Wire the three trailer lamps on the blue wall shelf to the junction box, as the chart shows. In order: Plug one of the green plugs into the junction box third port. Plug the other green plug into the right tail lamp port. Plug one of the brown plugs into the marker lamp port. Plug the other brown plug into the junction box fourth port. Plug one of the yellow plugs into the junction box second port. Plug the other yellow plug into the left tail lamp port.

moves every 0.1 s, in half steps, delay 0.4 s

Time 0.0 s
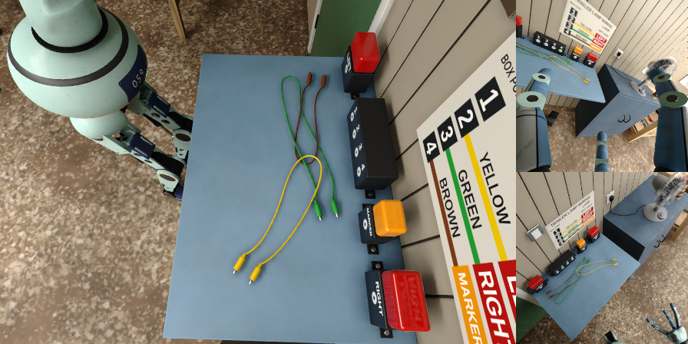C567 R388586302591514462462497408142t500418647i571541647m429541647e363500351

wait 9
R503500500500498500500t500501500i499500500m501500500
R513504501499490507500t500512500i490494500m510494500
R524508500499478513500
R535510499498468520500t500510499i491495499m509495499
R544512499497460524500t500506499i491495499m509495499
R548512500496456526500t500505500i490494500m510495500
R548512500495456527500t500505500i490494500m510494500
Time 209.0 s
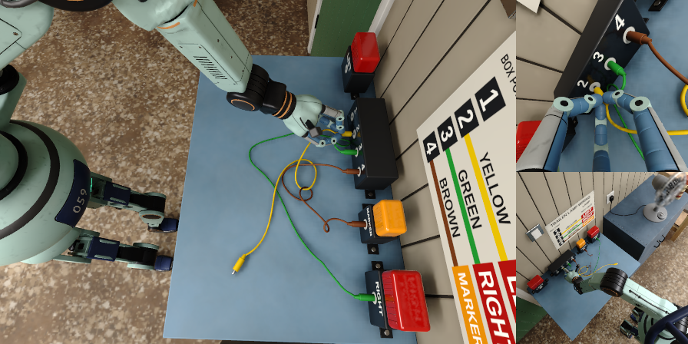C567 R547645340585553492447585497002t500493644i510504645m490503645e453536326

hold
hold
hold
R511500499
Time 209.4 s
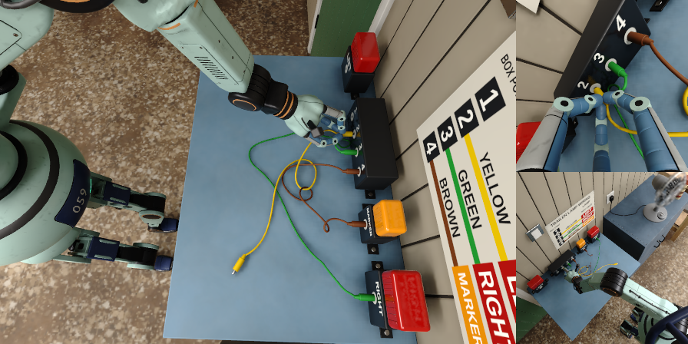C567 R548645340584553492447584497002t500493643i510504645m490504645e454537326

R514500499
R517500499
R517500499
R520500499
R520500499
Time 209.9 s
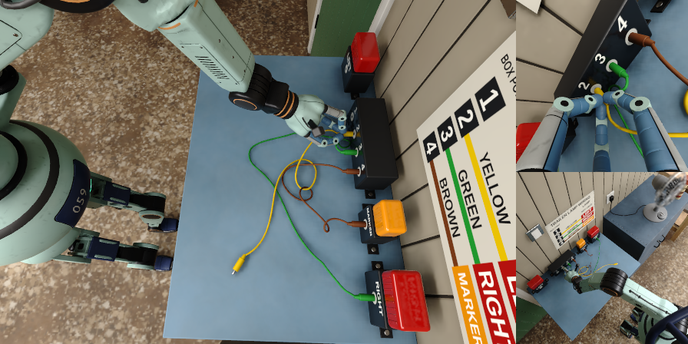C567 R549644340584553492447584497002t500493643i510504645m491504645e454537326

hold
hold
hold
R508500499
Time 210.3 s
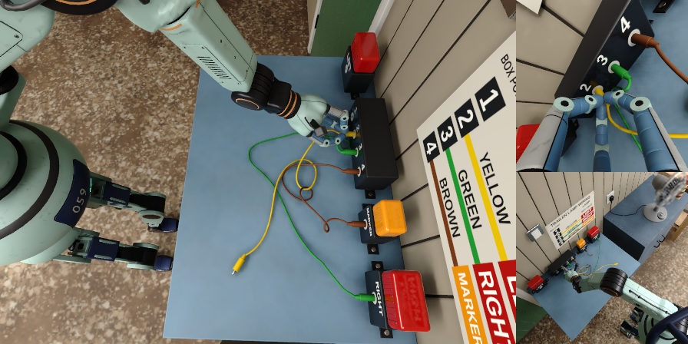C567 R550644340584553492446584497002t500494643i510505645m491505645e454537326

R504500498
R501500499
R500500500
R499500499
R497500500
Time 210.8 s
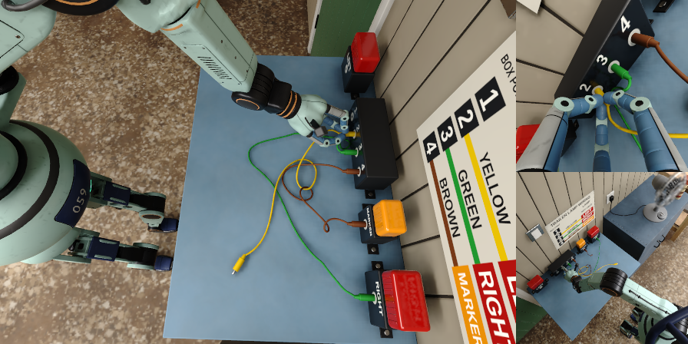C567 R550644340584553492447585497002t500494643i509505645m490505645e454537326

hold
Rt500501500i493498497m508497496
hold
hold
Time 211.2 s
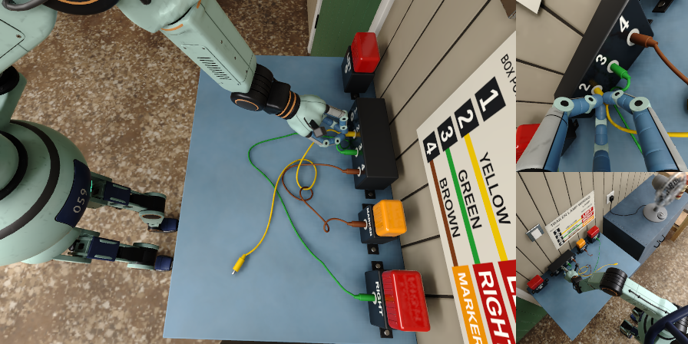C567 R549645340585553492447585497002t500493643i509504645m490504645e454537326

Rt500499500i494498497m507498497
Rt500494501i500502499m500502499
Rt500488503i507506501m493506501
Rt500487503i510507502m491507502
Ri510507502m492506502
Ri509505501
Rt500499500i507504501m498501500
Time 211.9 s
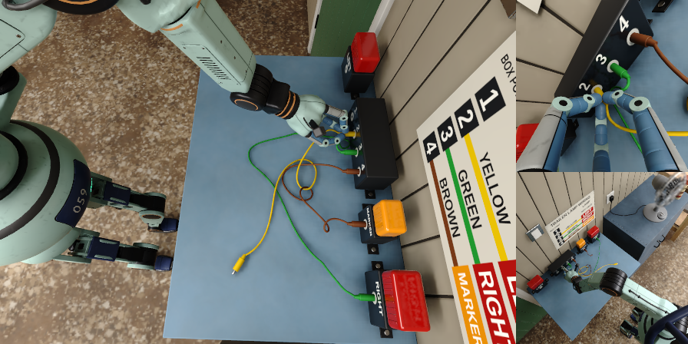C567 R549644340585552492447585497005t500489644i510504645m490504645e454537326

Ri506503501
R499498499
R494494498i504500501
R489486498
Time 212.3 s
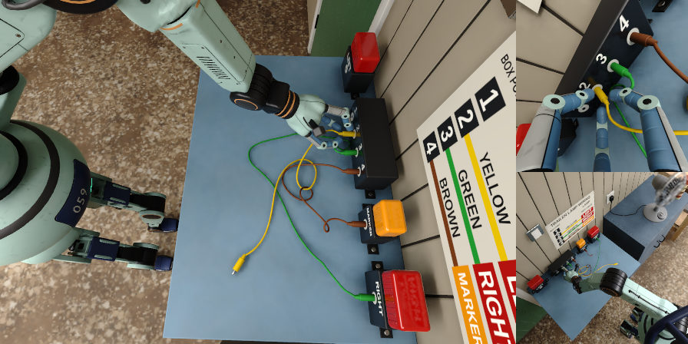C567 R549644340585552492447585497027t500478647i518512646m481511647e454537326

R482478500i503499501
R476470497500502500500t500502499i499498499m502499499
R470462489503510500500t500506498i493496497m507496497
R464460474506520500500t500501499i497499499m502499499
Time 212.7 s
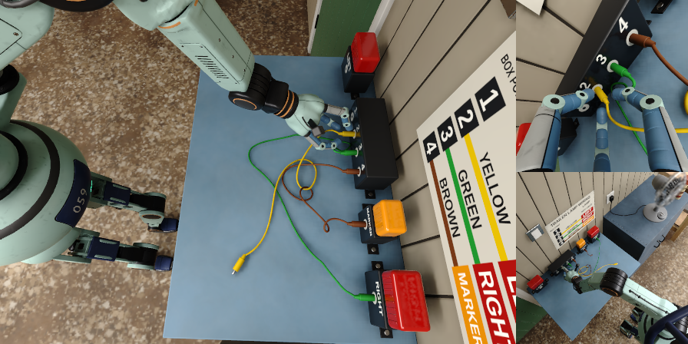C567 R548644340585552492447585497029t500478647i521513647m481511647e454536326

R458466460507532498500t500503499i495498499m504498499
R455474452507540498500t500497501i500500501m497502501
R453482445507548498500i500500501
R454490441505552497500m497502501
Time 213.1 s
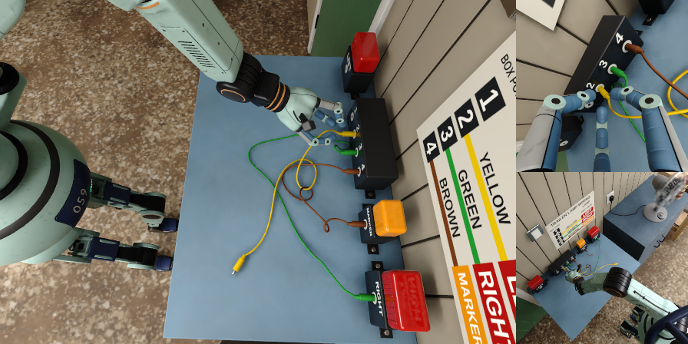C567 R542636338584552488447585501022t500482646i519510645m484509645e450529326

R458496442504552498500
R461500444504552498500m499500501
R461502444504552498500
R463504446504552498500
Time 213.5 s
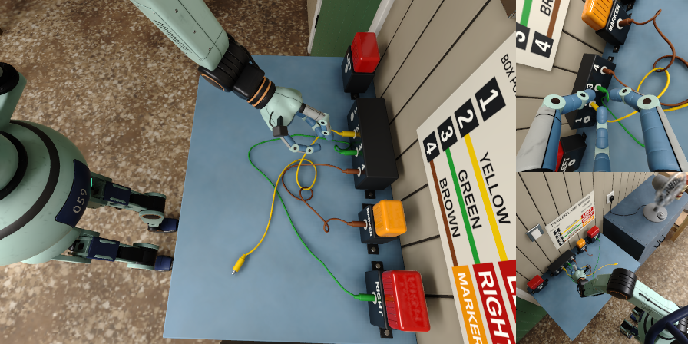C567 R532631326578552466452585521024t500480646i518510646m483510646e445523327

R464504447506552500500
R466506448506552500500
R470508449506552500500
R471510451507552501500
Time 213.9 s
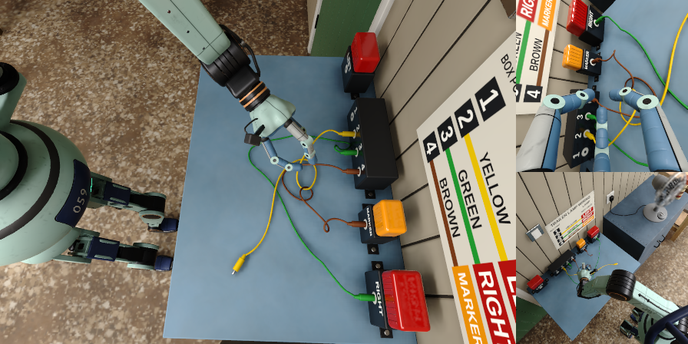C567 R523631313562553442465585540026t500479646i518510646m482510647e444523328

R473510452507552501500
R473510452507550501500
R473510452510550501500
R474510453510550501500
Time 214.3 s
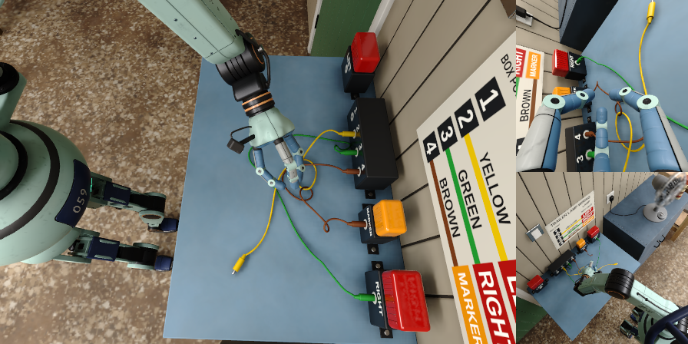C567 R515632302536556425484583554026t500479646i518510646m482510647e447525327

R476512455510548501500
R476514455511548502500
R474516453511548502500
R476520455511546502500
